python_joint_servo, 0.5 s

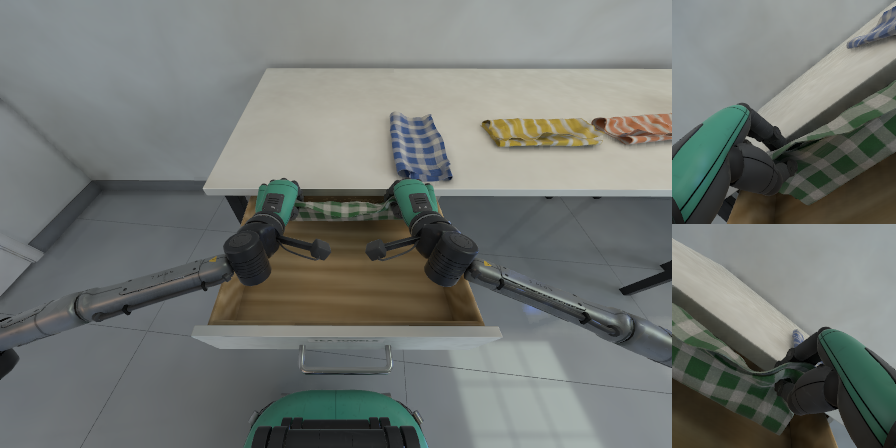R joints 47 55 -59 128 -18 -60 79, 567 -131 773, 60 5 -80, 79 8 61, 0, tips 14 46 122, 24 55 127, 3 55 126, -13 47 122, -27 49 109. L joints 58 50 -72 125 -18 -66 82, 569 91 770, 60 -6 -80, -80 8 -60, 0, tips 17 -39 123, 23 -52 126, 8 -50 126, -13 -47 121, -27 -49 110. Torso joints 128. Base. Head 0 35. Camera 210 0 1151, 61 0 -79, 0 -100 0
right.servo_j([0.818, 0.964, -1.035, 2.232, -0.317, -1.039, 1.371])
right.gripper.move(0.000)
right.move_thumb(0.014, 0.046, 0.122)
right.move_index(0.024, 0.055, 0.127)
right.move_middle(0.003, 0.055, 0.126)
right.move_ring(-0.013, 0.047, 0.122)
right.move_little(-0.027, 0.049, 0.109)
left.servo_j([1.016, 0.873, -1.250, 2.188, -0.314, -1.143, 1.434])
left.gripper.move(0.000)
left.move_thumb(0.017, -0.039, 0.123)
left.move_index(0.023, -0.052, 0.126)
left.move_middle(0.008, -0.050, 0.126)
left.move_ring(-0.013, -0.047, 0.121)
left.move_little(-0.027, -0.049, 0.110)
torso.move(0.128)
base.move(0.000, 0.000, 0.000)
head.move(-0.001, 0.618)

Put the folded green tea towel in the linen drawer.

right.servo_j([0.818, 0.951, -1.068, 2.183, -0.329, -1.015, 1.393])
right.move_thumb(0.019, 0.071, 0.108)
right.move_index(0.019, 0.034, 0.117)
right.move_middle(0.005, 0.044, 0.120)
right.move_ring(-0.013, 0.048, 0.122)
right.move_little(-0.027, 0.050, 0.109)
left.servo_j([0.991, 0.858, -1.262, 2.141, -0.331, -1.116, 1.449])
left.move_thumb(0.020, -0.069, 0.107)
left.move_index(0.019, -0.031, 0.116)
left.move_middle(0.005, -0.039, 0.120)
